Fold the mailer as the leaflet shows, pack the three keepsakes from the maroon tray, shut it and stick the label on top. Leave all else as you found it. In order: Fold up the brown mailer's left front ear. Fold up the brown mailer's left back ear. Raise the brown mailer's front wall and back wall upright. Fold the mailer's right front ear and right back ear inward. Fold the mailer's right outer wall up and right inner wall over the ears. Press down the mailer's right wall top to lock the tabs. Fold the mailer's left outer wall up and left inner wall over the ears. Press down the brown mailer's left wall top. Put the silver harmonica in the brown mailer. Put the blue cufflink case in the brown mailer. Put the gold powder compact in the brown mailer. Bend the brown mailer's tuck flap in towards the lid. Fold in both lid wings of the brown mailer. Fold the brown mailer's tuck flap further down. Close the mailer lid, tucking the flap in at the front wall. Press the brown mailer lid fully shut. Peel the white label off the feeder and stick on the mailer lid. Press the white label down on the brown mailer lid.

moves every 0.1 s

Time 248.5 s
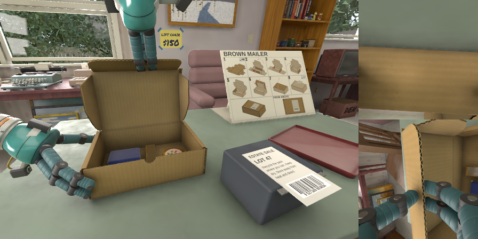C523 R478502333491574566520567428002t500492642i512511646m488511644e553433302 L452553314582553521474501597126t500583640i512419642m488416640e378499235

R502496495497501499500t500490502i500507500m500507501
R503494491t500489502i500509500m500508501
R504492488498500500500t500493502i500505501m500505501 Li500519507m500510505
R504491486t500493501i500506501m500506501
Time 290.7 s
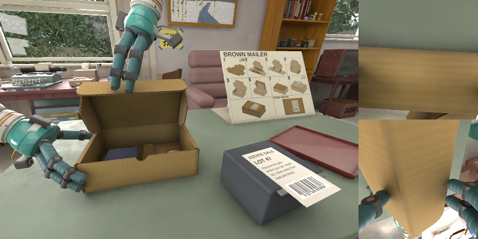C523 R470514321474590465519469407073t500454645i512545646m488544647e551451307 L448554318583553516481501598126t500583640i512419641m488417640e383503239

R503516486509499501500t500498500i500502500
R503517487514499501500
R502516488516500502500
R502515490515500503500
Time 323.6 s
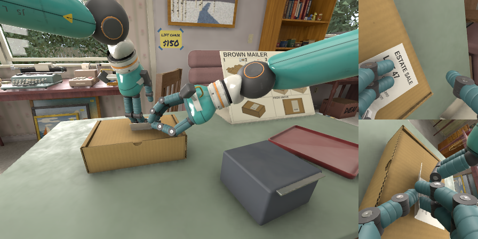C523 R481537332412544515474427562000t500492645i512504646m488505647e598486295 L473537352512585551519447583066t500544646i512462646m488462646e412476272

Rt500499500i500501501m500501500 L499509500i500489502m500490502
R499499501t500497500i500503500m500502500 Li500488501m500489501
R499498501t500496500i500504500m500504500 L499510500i500487501m500489501
Rt500496500i500505500m500505500 Lm500488501
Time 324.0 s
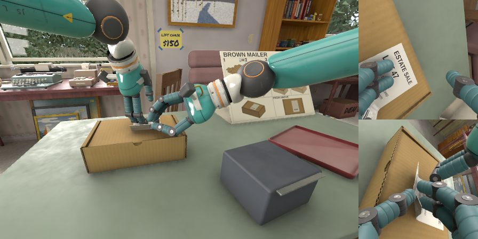C523 R481536332412544515474426562003t500488645i512507646m488508647e598486295 L473537352512585551519447583066t500544646i512461647m488461646e412476272

Rt500492500i500509500m500509500 Li500486500m500487501
R502499499t500492500m500507500 Li500485500
R503499498t500493500 Li500484500m500486501
R504499497t500496500
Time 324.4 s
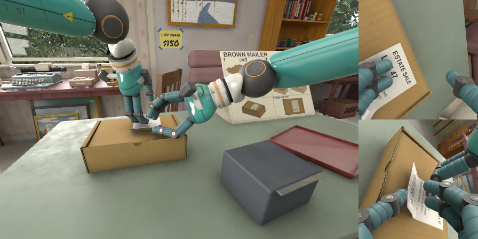C523 R482536331412544515474426562020t500478646i512515646m488515647e599485295 L473536352512585551519447583068t500544646i512459646m488459647e412476272

R505499496 Li500484500m500486501
R507499494t500500499 Lm500486500
R508499493t500502499 Li500486500
R510498491
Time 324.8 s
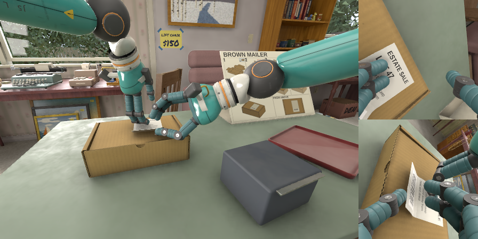C523 R484536329411544515474426562021t500477646i512515646m488516647e601484294 L474536352512585551518448583073t500544646i512454646m488455647e413475272

R512497488t500504499 Lm500490500
R512497488 Li500491501
R509498493t500504500 Li500491501m500492500
R504499497i500501500 Li500492502
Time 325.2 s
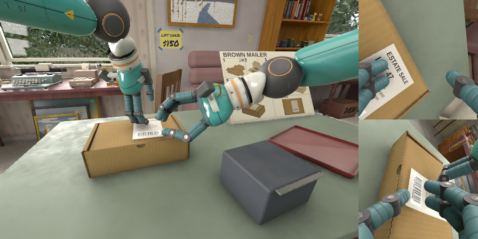C523 R489534324412544515474426562017t500482645i512515646m488516647e605481292 L474536352512585551519448583072t500544646i512455646m488455646e413475272

Lm500492501
Li500492502
R500501502 Lm500492501
Li500492501m500492500
Li500492501m500492500
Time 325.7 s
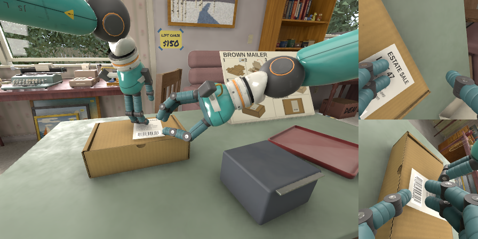C523 R489534324412544515474426562016t500483645i512516646m488516647e606481291 L474536352512585551519448583071t500544646i512455647m488456647e413475272

Li500493501m500493500
hold
R499501503
R499502503
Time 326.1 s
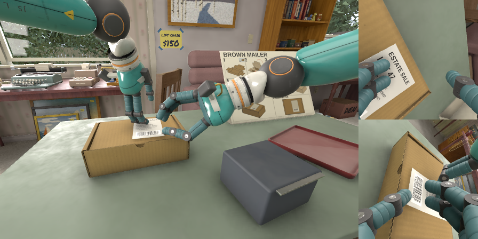C523 R489534325412544515474426562016t500483645i512516646m488516647e606481291 L474536352511585551519448583070t500544646i512457647m488457647e413475272

Li500492501
hold
hold
R506497500t500496500i500504500m500504500 L498502501
R513493499 L499492503m500493500
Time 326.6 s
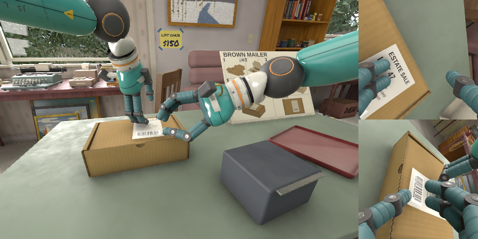C523 R490534324412544515474427563018t500482646i512517646m488517647e607481290 L473536352511585551519448583071t500544646i512456647m488456647e412475272

R517490498t500494500i500505500m500506500 L506491512i500493500
R520488496m500504500 L514497519501499500500i500501500m500502500
R523487497t500495500i500505500m500505500 L512509513501499500500i500506499m500506500
R524486499 L504516504i500506499
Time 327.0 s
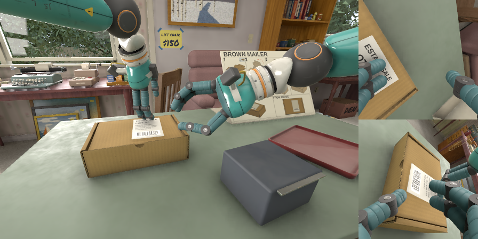C523 R499529323412544515474426562029t500476646i512522646m488522647e614480283 L477535357511585552518447583074t500544646i512453647m488453647e419475274

R524484500t500496500i500505500m500505500 L499513500i500504499
R523484502t500497500i500504500 L499507499
R521485503t500497500m500503500 L499498500
R519486504 L500490498
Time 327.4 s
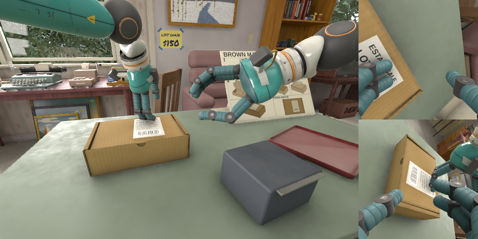C523 R508522324412544515474426562038t500472646i512527646m488527647e622476276 L477536357511585552518447583067t500544646i512460646m488460646e419476274

R517487503 L505490485m500497500e490490498
R514490501 L509498472m500499500
R507496500 L507510478
R502499501 L502516493
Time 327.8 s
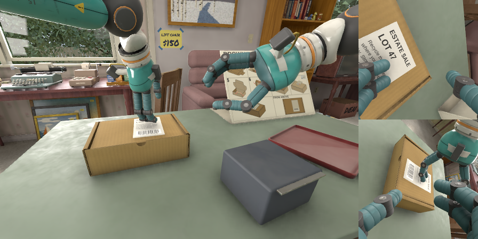C523 R515517324411544515474426562040t500471646i512528646m488528647e625473272 L480534350511585552518447583071t500544646i512457646m488457647e415474273

L500514500
L500506500m500498500
L500497500i500497501
L498488499i500496501m500495500
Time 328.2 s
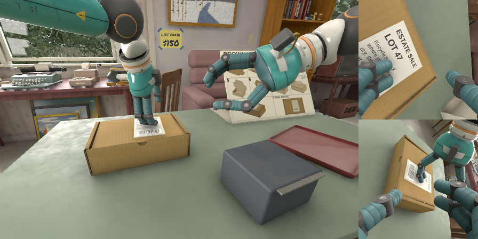C523 R515517324411544515474426562040t500471646i512528646m488528647e625473272 L480536349511585552518447583069t500544646i512459646m488459646e415475273

L490489490m500497500
L483498481m500499500
L486511485i500501500
L495517495i500501500m500501500
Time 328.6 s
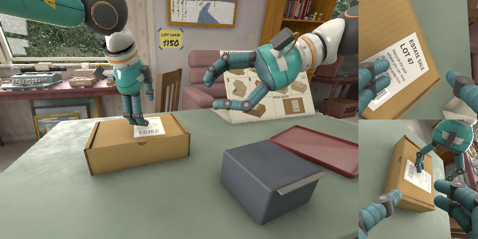C523 R515517324411544515474426562040t500471646i512528646m488528647e625473272 L475535344511585552518447583071t500544646i512457647m488456646e408474270

L500513500
L501506500i500498500
L500496500i500496500m500497501
L503488500i500494501m500496501
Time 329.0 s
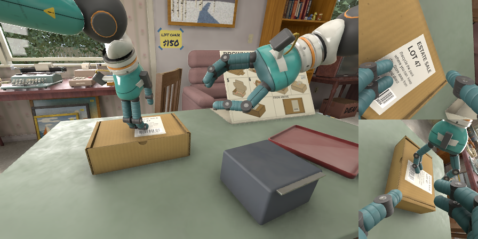C523 R515517324411544515474426562040t500471646i512528646m488528647e625473272 L475536343511585552518447583068t500544646i512459646m488459646e408475270

L516488498i500497501
L529498493i500499500m500499500e518497508
L522510494i500501500
L507516498
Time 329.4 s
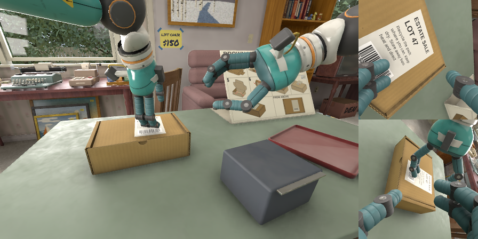C523 R515517324411544515474426562040t500471646i512528646m488528647e625473272 L483535341511585552518447583071t500544646i512456647m488457647e413473272

L499513500
L499506500
L499496501
L497487499i500495500
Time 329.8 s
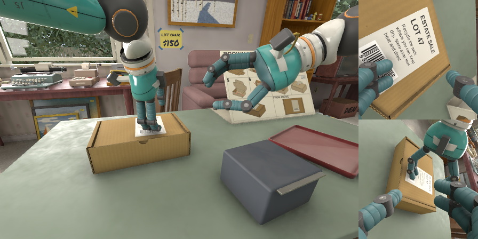C523 R515517324411544515474426562040t500471646i512528646m488528647e625473272 L483536341511585552518447583069t500544646i512459647m488459647e414474272

L489488490i500497500
L482498481i500499500
L486511486
L495517496i500501500
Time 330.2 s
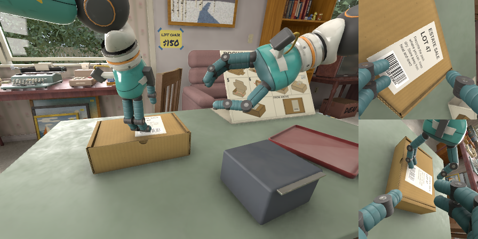C523 R515517324411544515474426562040t500471646i512528646m488528647e625473272 L478535336511585552518447583071t500544646i512456647m488457647e407474269

L500513500
L500505500m500499500
L500494500i500497501m500497501
L499483501i500495501m500495501
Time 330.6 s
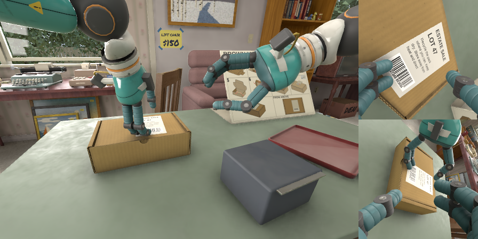C523 R515517324411544515474427562040t500471646i512528646m488528647e625473272 L478536335511585552518447583069t500544646i512459647m488459647e407474269

L493477499i500497500m500498500e492483496
L486479495t500502500i500497500m500497500
L481479495
L480480494t500504500i500497500m500496500
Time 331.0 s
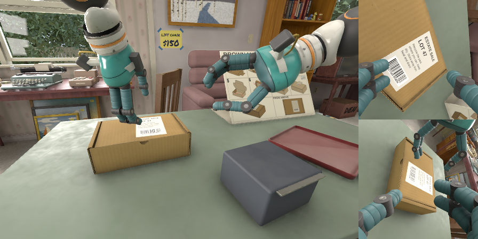C523 R515517324411544515474426562040t500471646i512528646m488528647e625474272 L472527334511585552518447583073t500545646i512455647m488455647e401468266

L480478493
L480478492t500503500i500497500
L483481493
L487484494
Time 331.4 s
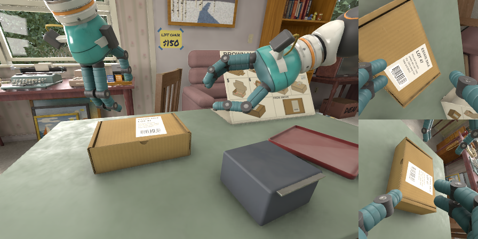C523 R515517324411544515474426562040t500471646i512528646m488528647e625474272 L464518331511585552518447583079t500549646i512452647m488453647e394463261

L490487496
L492490496
hold
L499499499
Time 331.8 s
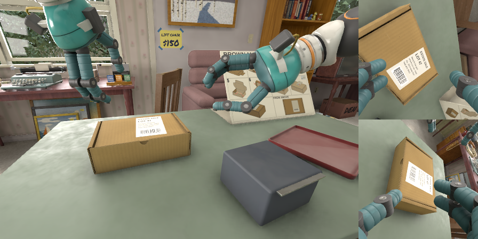C523 R515517324411544515474426562040t500471646i512528646m488528647e625474272 L460513329511585552518447583080t500549646i512452647m488453647e391460258

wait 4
R500500499
R500500498
hold
hold
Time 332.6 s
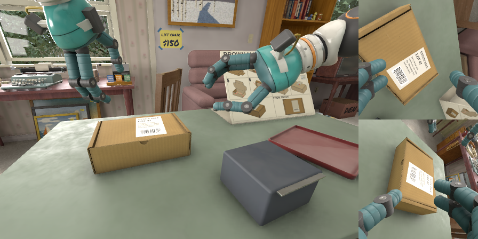C523 R515517324411544515474426562040t500471646i512528646m488528647e625473271 L460513329511585552518447583080t500549646i512452647m488453647e391460258

hold
hold
hold
hold
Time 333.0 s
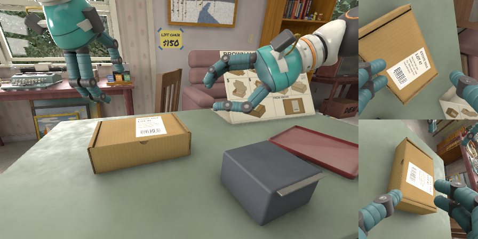C523 R515517324411544515474426562040t500471646i512528646m488528647e625473271 L460513329511585552518447583080t500549646i512452647m488453647e391460258

hold
hold
hold
hold
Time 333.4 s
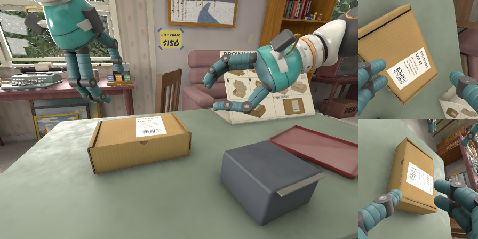C523 R515517324411544515474426562040t500471646i512528646m488528647e625473271 L460513329511585552518447583080t500549646i512452647m488453647e391460258

done
